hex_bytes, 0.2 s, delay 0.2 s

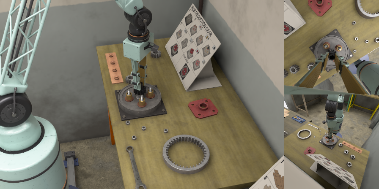R -24 1018 1269, 0 100 0, -50 0 -86, 27. Camera 1938, -1 65 76, 100 1 0

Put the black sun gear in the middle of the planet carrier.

7FF802839800800800E03
